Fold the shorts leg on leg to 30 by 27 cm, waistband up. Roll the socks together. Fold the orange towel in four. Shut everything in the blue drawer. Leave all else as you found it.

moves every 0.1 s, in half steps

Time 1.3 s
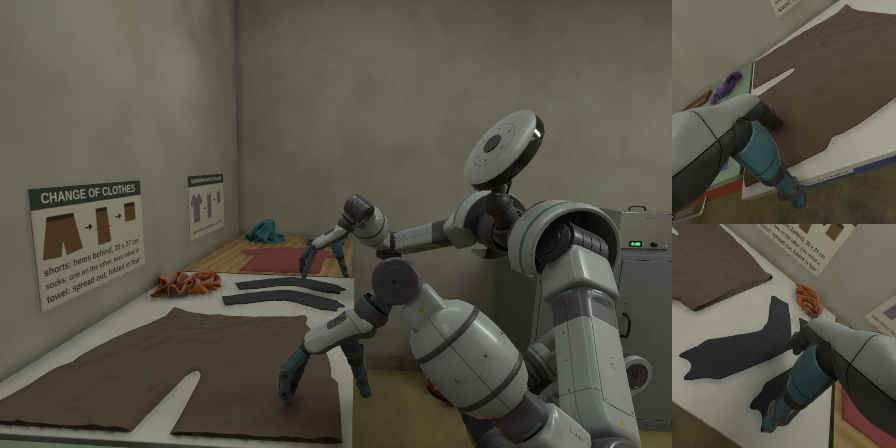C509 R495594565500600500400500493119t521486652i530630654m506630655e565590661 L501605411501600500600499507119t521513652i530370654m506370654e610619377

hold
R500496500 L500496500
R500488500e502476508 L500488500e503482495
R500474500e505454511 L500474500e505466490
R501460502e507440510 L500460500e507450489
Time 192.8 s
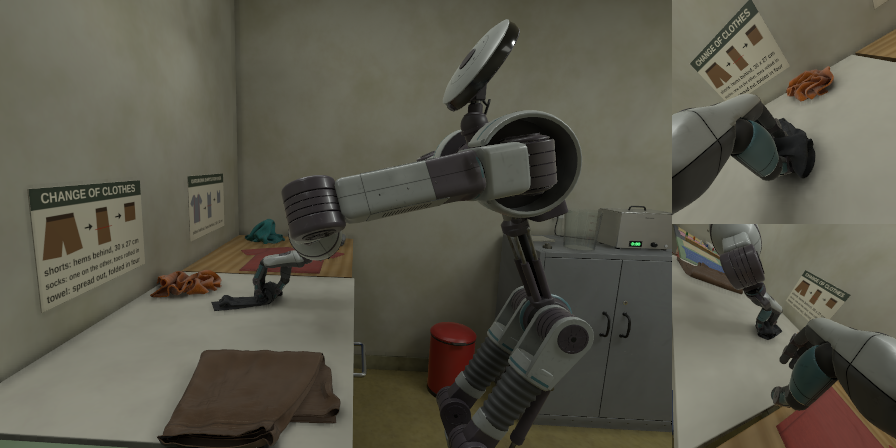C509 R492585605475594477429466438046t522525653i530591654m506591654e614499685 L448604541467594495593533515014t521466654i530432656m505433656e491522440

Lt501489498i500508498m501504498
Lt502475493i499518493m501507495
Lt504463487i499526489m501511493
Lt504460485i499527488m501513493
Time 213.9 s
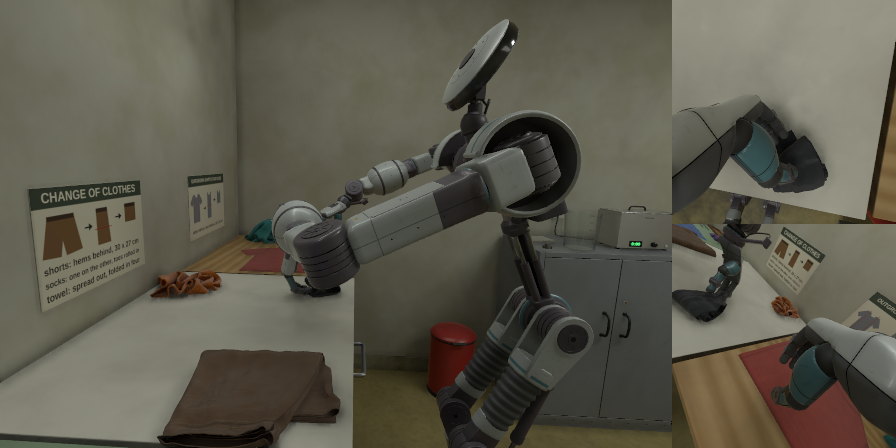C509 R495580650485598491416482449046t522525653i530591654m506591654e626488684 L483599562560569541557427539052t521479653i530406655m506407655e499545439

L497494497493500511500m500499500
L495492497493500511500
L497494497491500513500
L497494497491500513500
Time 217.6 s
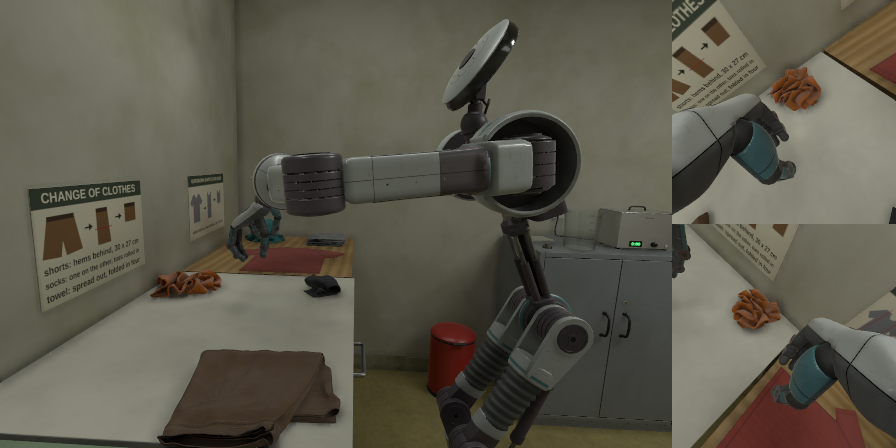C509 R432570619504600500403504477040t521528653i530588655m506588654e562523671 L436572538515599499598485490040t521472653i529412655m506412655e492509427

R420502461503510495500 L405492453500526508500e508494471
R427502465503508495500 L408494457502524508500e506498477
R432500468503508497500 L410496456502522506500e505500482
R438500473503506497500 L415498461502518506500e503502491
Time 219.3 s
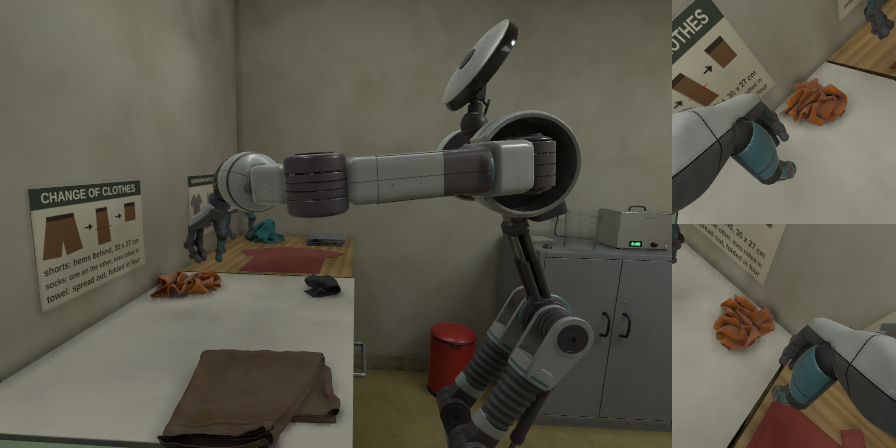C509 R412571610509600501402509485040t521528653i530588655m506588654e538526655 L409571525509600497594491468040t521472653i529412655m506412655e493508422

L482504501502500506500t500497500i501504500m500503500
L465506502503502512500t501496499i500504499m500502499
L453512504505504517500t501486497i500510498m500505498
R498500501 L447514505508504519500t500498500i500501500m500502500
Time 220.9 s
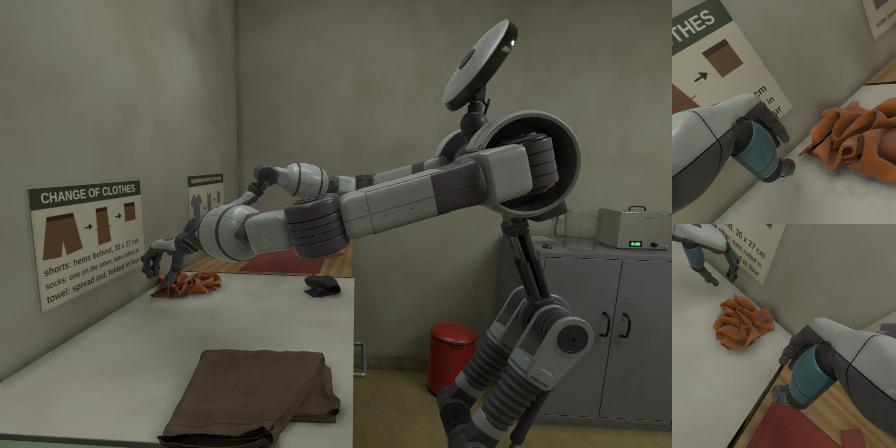C509 R412571610509600501402509485040t521528653i530588655m506588654e538526655 L368590532464592515584539464032t521468653i530416655m506415655e493531439

L464540513506500513500
L470534511505502511500
L483524507502500508500
L493508504501500504500
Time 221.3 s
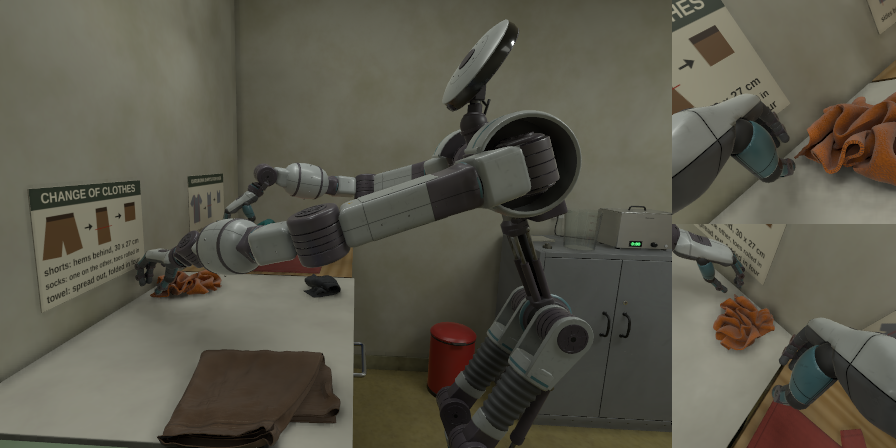C509 R412571610509600501402509485040t521528653i530588655m506588654e538526655 L360598534457588519581547464032t521468653i530416655m506415655e494537448

hold
L499498498
hold
hold
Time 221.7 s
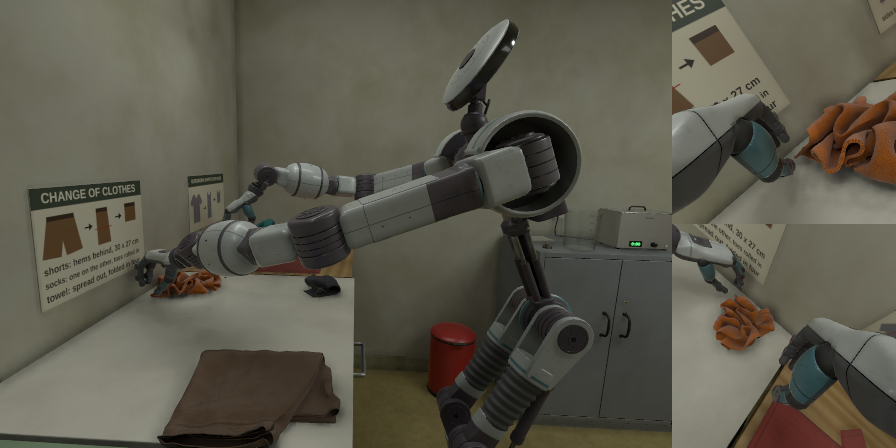C509 R412571610509600501402509485040t521528653i530588655m506588654e538526655 L360598534457588519581547465032t521468653i530416655m506415655e494538448

hold
L501498502
hold
hold
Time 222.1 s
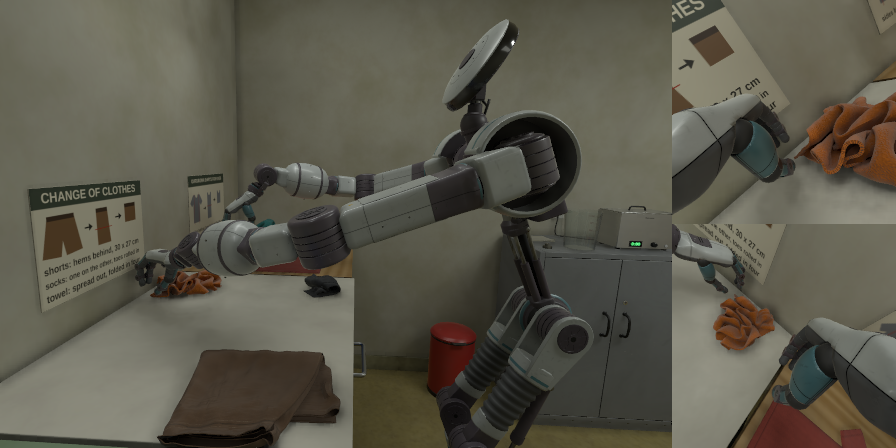C509 R412571610509600501402509485040t521528653i530588655m506588654e538526655 L360598534457588519581547465032t521468653i530416655m506415655e494538448

hold
L499508502
L499514504e499500511
L500520506
L498518509
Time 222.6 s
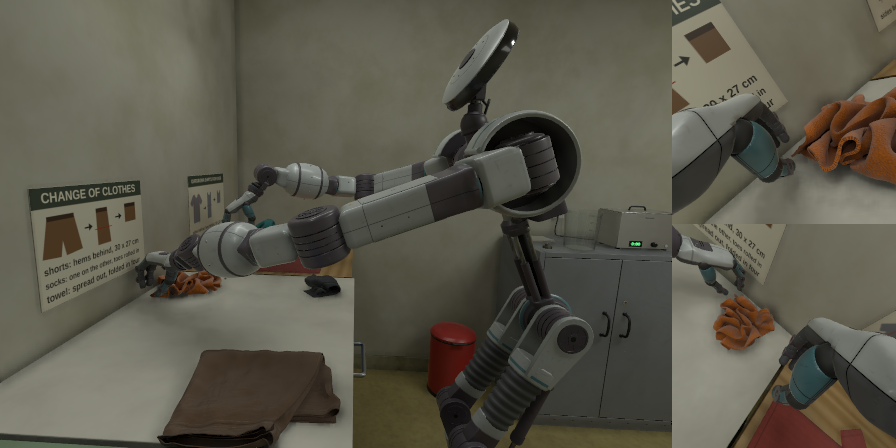C509 R412571610509600501402509485040t521528653i530588655m506588654e538526655 L360600535457588519581547465032t521468653i530416655m506415655e494538449

L500516513
L498510513
L499506517
L501506523
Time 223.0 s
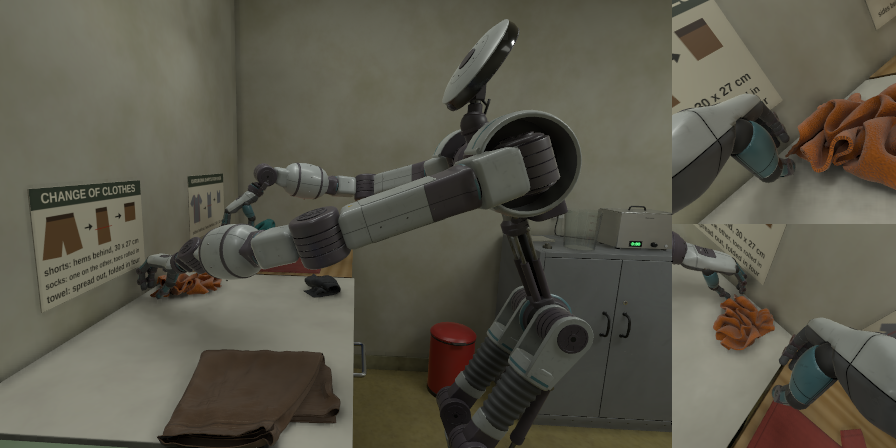C509 R412571610509600501402509485040t521528653i530588655m506588654e538526655 L360603538457588519581547465032t521468653i530416655m506415655e495539453

L501504523
L501500518
L502500512
hold
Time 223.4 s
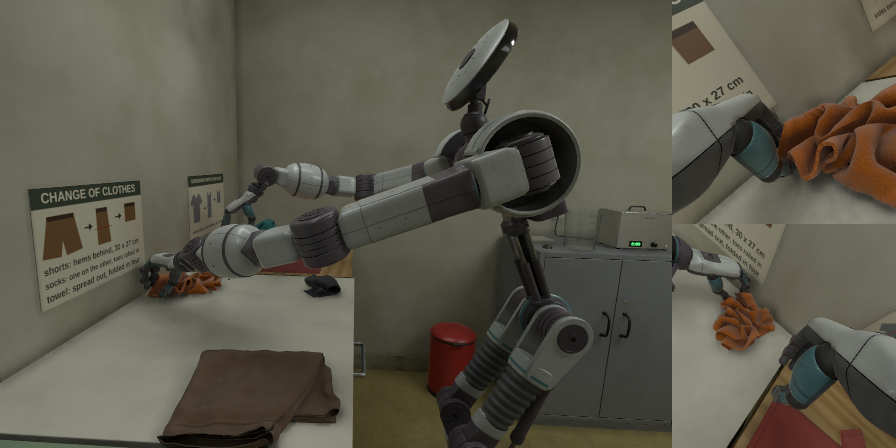C509 R412571610509600501402509485040t521528653i530588655m506588654e538526655 L360603541457588519581547465032t521468653i530416655m506415655e495540457

hold
hold
hold
L500502500t500498500i500502500m500502500
Lt500495500i500506500m500505500
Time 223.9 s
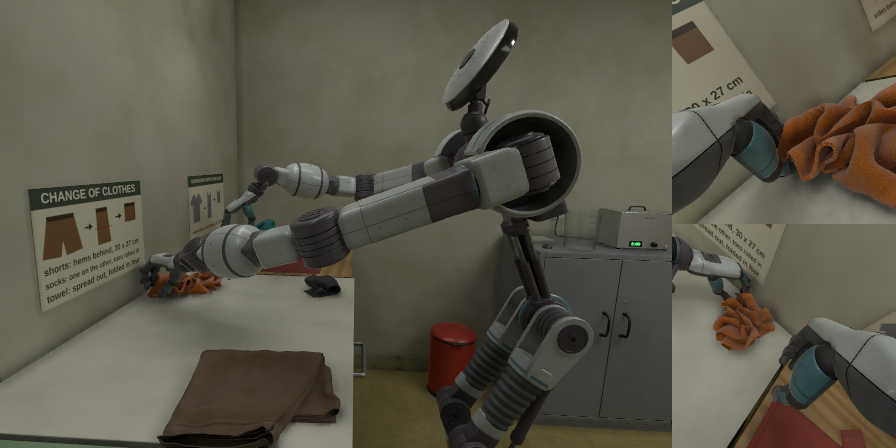C509 R412571610509600501402509485040t521528653i530588655m506588654e538526655 L360603542457588519581547465031t521467653i530417655m506416655e495540457

L500504500t500495500m500505500
L498504499t500495500i500506500m500506500
Lt500496500i500506500m500506500
L500502500t500496500i500506500m500506500
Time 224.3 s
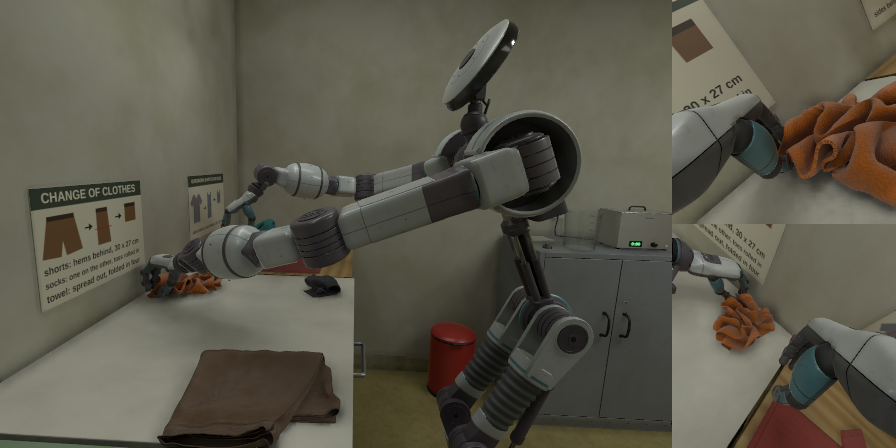C509 R412571610509600501402509485040t521528653i530588655m506588654e538526655 L360604541457588519581547465017t522461653i530424655m506424655e495540458

L500502500499500498500t500496500i500506500m500506500
L500504500t500496500i500506500m500506500
L498502501t500496500i500506500m500506500
L500504500t500495500i500507500m500506500
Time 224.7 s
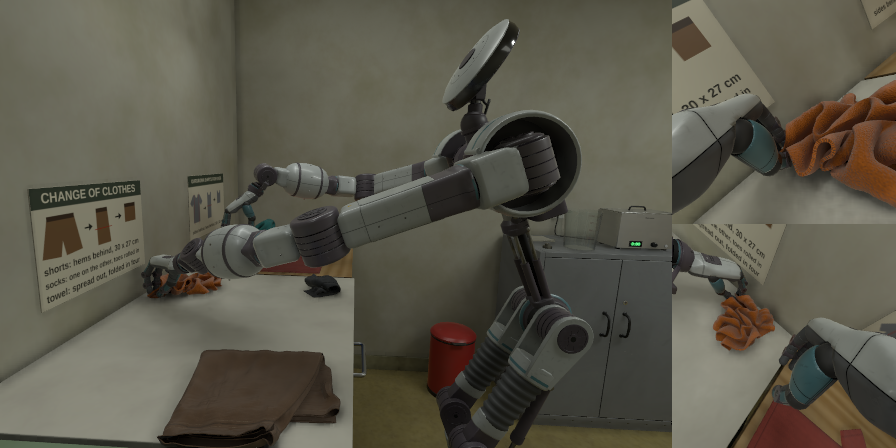C509 R412571610509600501402509485040t521528653i530588655m506588654e538526655 L360605542457589519581546465005t522457653i530432655m506431655e494540458

L500504500t500495500i500507500m500506500
Lt500495500i500507499m500506500
L500502500t500494500m500506500
Lt500495499m500504499
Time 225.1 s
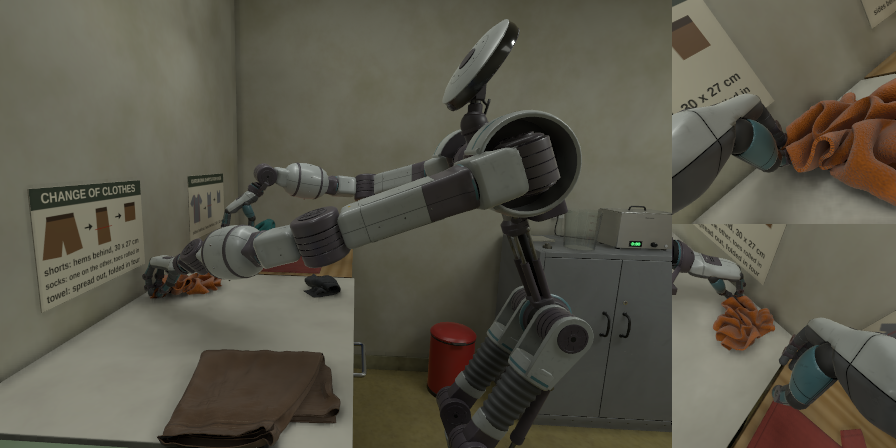C509 R412571610509600501402509485040t521528653i530588655m506588654e538526655 L360605541457589519581546465000t522455654i530435656m506437655e495540459

Lt501483495i499513495m500505497
Lt503470488i499522491m501510494
Lt504460482i498529487m501513493
hold
hold
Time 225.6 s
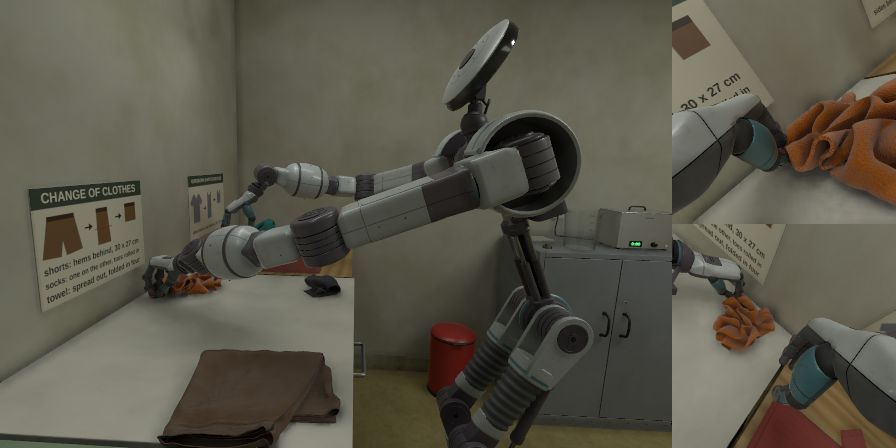C509 R412571610509600501402509485040t521528653i530588655m506588654e538526655 L360605541457589519581547465000t521454654i530436655m504442653e495540459

hold
L503488497m503508495
L507476494
L510464491
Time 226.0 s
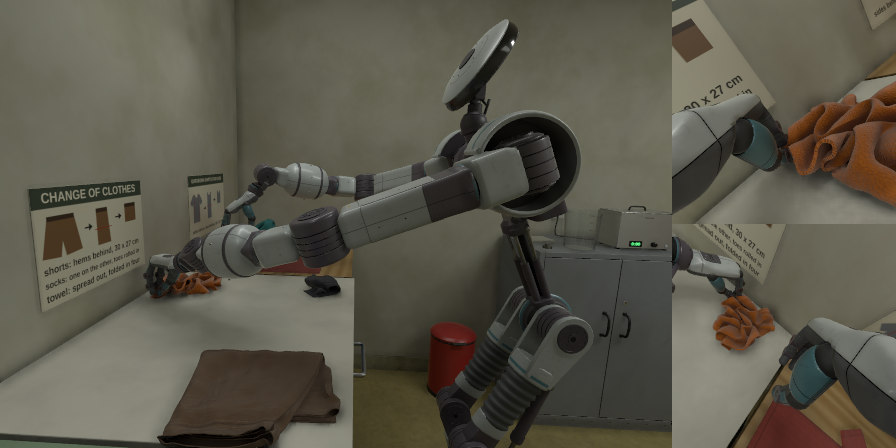C509 R412571610509600501402509485040t521528653i530588655m506588654e538526655 L360603541457589518581547465000t522453654i531436655m508442654e494539456

L514462490
L517458489e498486451
L519458486e499484448
L521456485e499482448
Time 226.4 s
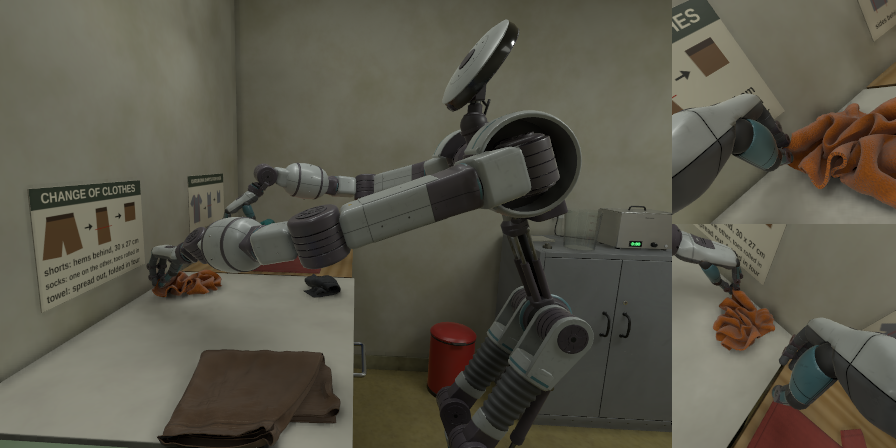C509 R412571610509600501402509485040t521528653i530588655m506588654e538526655 L364595539457588518581547465000t523453654i531436655m509442654e494537447

L520456484e502482451
L522460483e503484453
L522466483e504486457
L521470485e503488462
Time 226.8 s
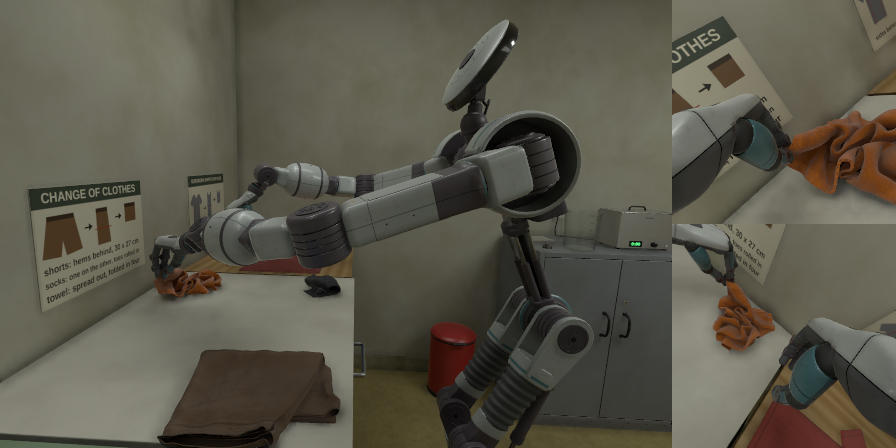C509 R412571610509600501402509485040t521528653i530588655m506588654e538526655 L368587535457588518581547465000t523453654i531436655m509442654e495535437

L517474487e505488467
L510486493e503492480
L503494497e502496493
Le500498500
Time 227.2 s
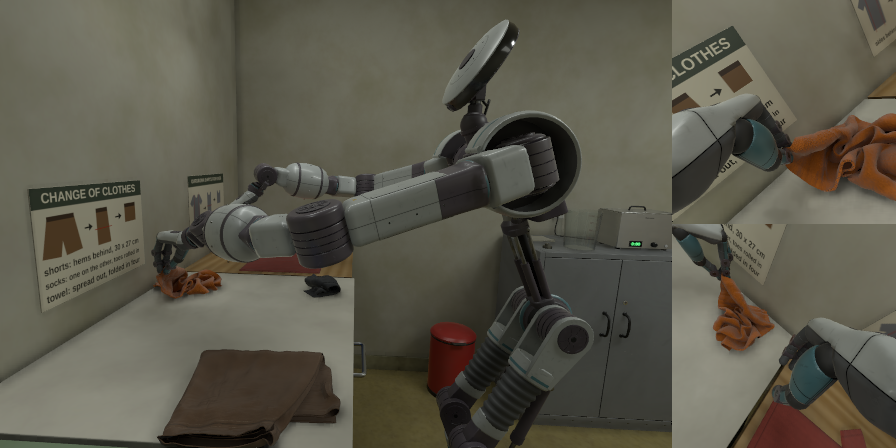C509 R412571610509600501402509485040t521528653i530588655m506588654e538526655 L370583533457588519581547465000t523453654i531436655m509442654e495533433

hold
hold
hold
hold
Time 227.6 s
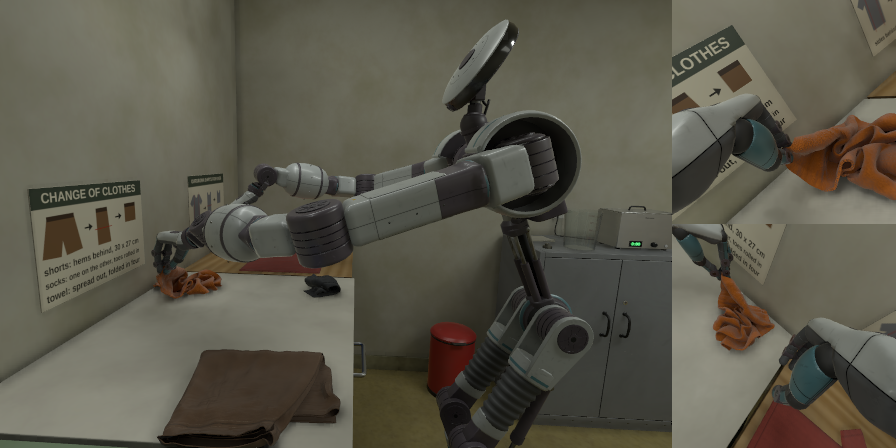C509 R412571610509600501402509485040t521528653i530588655m506588654e538526655 L370583533457589519581546465000t523453654i531436655m509442654e495533433

L507480502503502503500
L513462502504504505500
L517446501504504507500
L518442499502504508500e504486470
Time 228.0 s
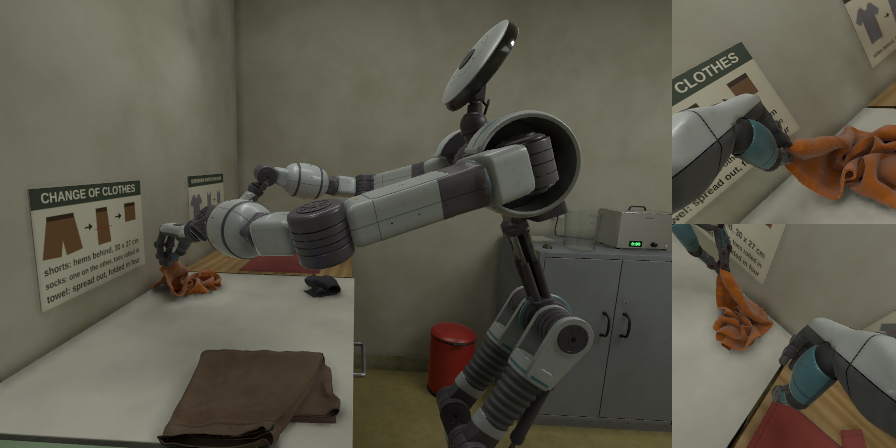C509 R412571610509600501402509485040t521528653i530588655m506588654e538526655 L373575534454586521579550464000t523453654i531436655m509442654e496532430

L521438502505504509500e505484467
L521434500505504509500
L523432499505506509500
L527428498505506509500
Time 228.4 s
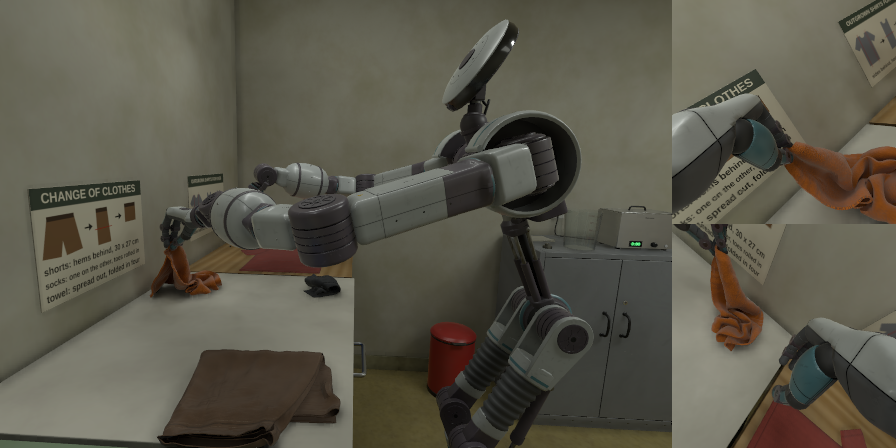C509 R412571610509600501402509485040t521528653i530588655m506588654e538526655 L377562534450583525574556463000t523453654i531436655m509442654e497529423

L529424498505506509500
L530420497505506511500e508480464
L530418497507506510500e508480464
L532416497507506510500e511484466
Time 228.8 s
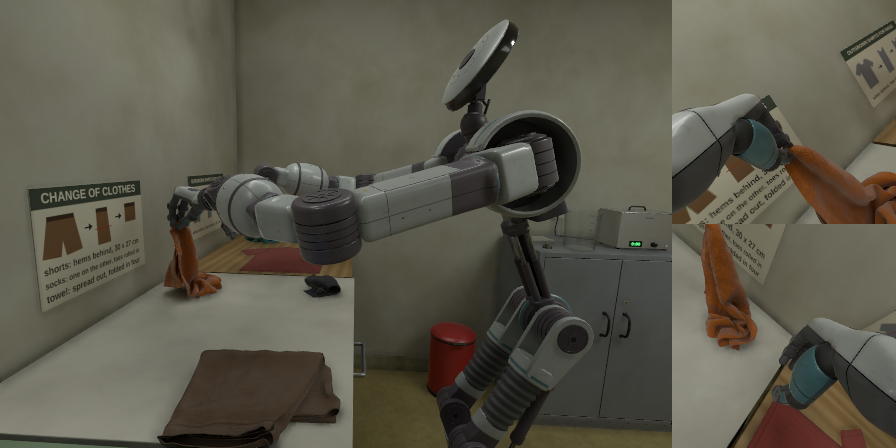C509 R412571610509600501402509485040t521528653i530588655m506588654e538526655 L382547534445578530569562463000t523453654i531436655m509441654e499526416

L534418494507504510500e511488467
L535416492508504512500e511486467
L536416489507504510500
L536416487507504510500
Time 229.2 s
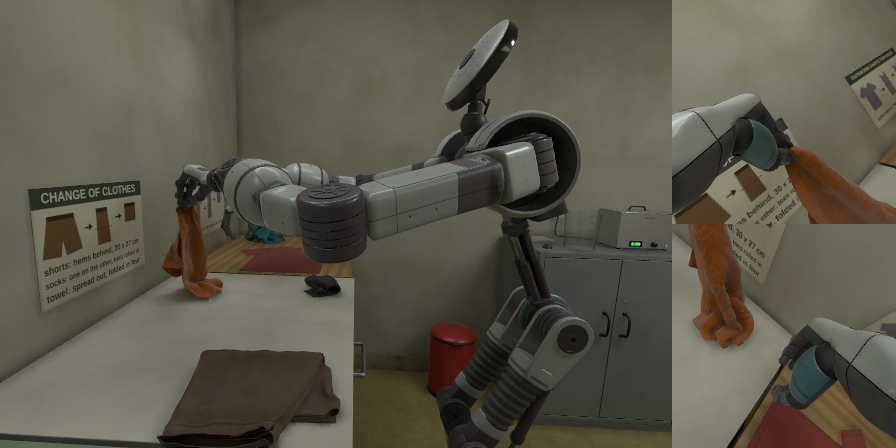C509 R412571610509600501402509485040t521528653i530588655m506588654e538526655 L390528532440572536562570464000t523453654i531436655m509441654e501523409

L535416485507504510500
L535420485507504510500e512486469
L535420483505504511500e512482469
L537422485505504511500e512482471
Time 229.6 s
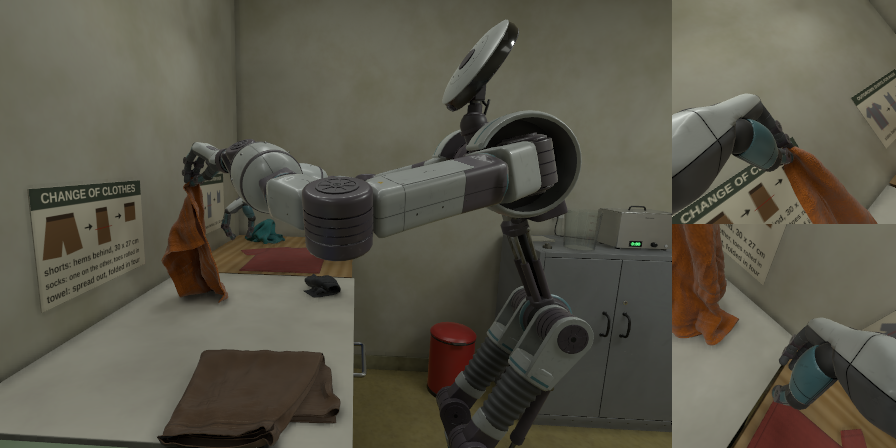C509 R412571610509600501402509485040t521528653i530588655m506588654e538526655 L397511530436565540556576466000t523453654i531436655m509441654e504521403

L535426483507502510500e514484471
L535430483507502510500
L532436482507502508500
L530436481505504509500
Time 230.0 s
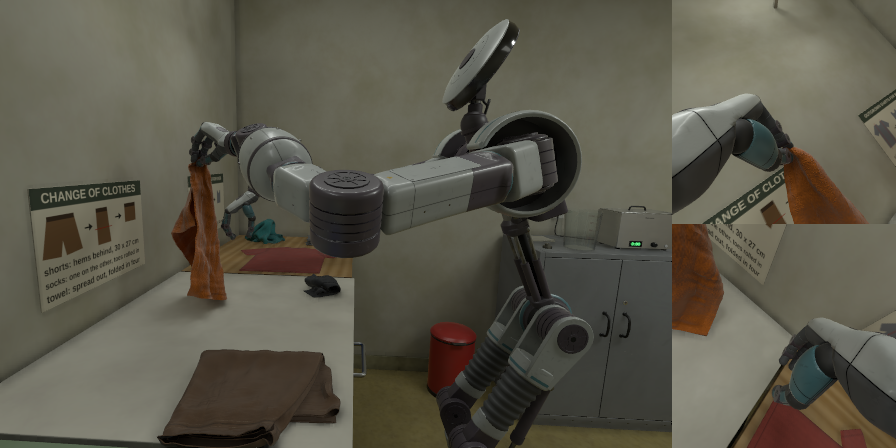C509 R412571610509600501402509485040t521528653i530588655m506588654e538526655 L403497526432559544550581469000t523453654i531436655m509441654e506518398

R500500500 L528440481505504509500
L528446481505502509500e512486478
L527450486504502507500
L523456487504502507500
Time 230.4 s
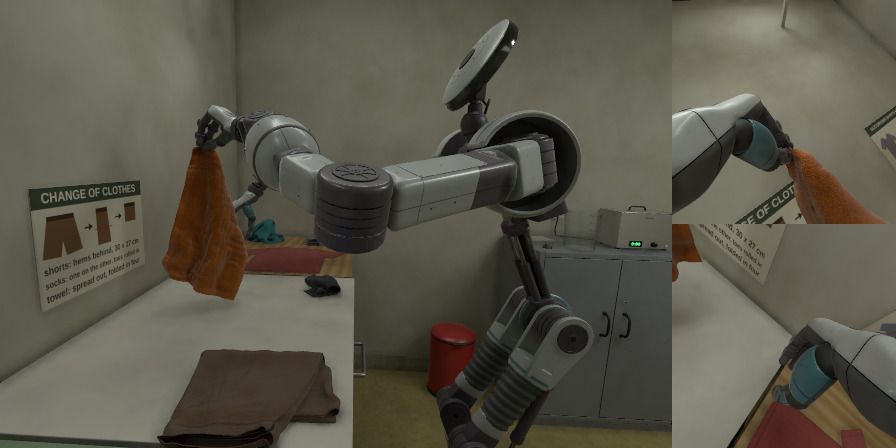C509 R412571610509600501402509485040t521528653i530588655m506588654e538526655 L409486523430554546545584470000t523453654i531436655m509441653e509515393

L514474492
L505492496
hold
hold
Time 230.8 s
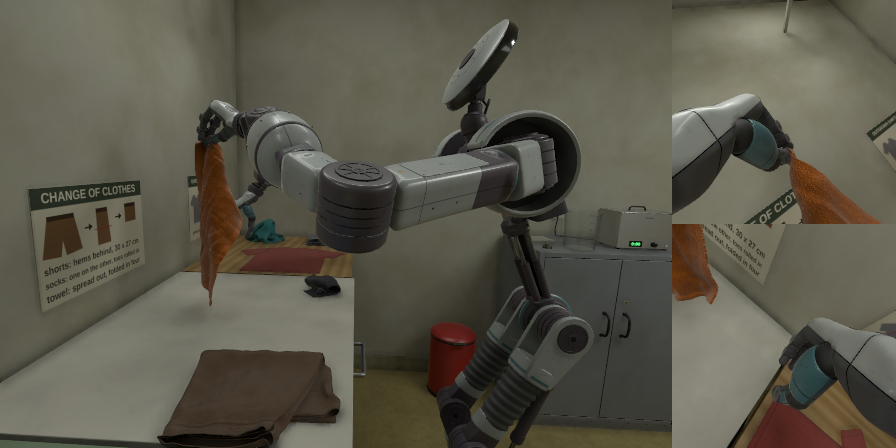C509 R412571610509600501402509485040t521528653i530588655m506588654e538526655 L410484522429553547544585471000t523453654i531436656m509441653e509514392

hold
hold
hold
hold
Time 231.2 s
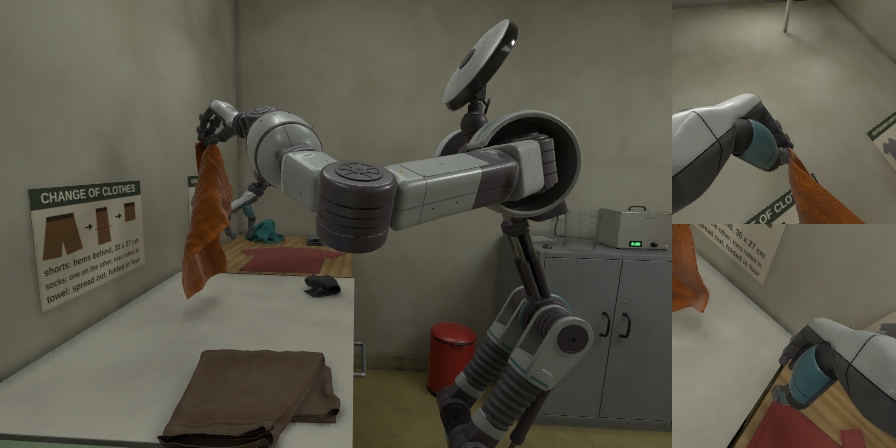C509 R412571610509600501402509485040t521528653i530588655m506588654e538526655 L410483522429553547544585471000t523453654i531436656m509441653e509514392

hold
hold
hold
hold
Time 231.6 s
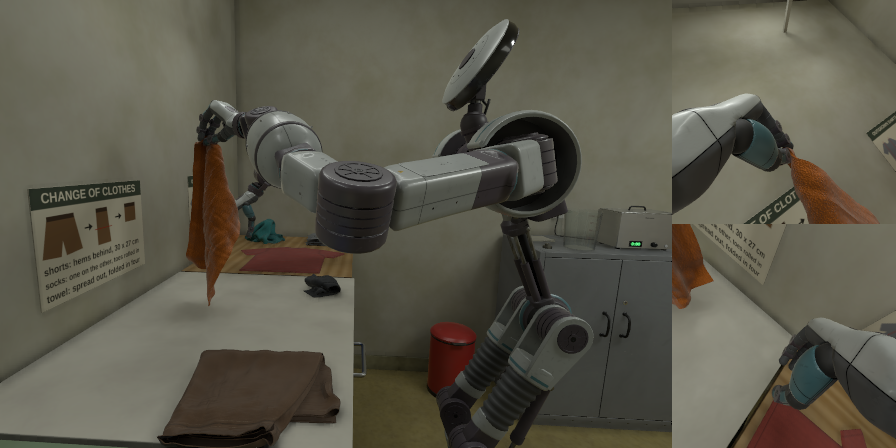C509 R412571610509600501402509485040t521528653i530588655m506588654e538526655 L410484522429553547544585471000t523453654i531436656m509441653e509514392

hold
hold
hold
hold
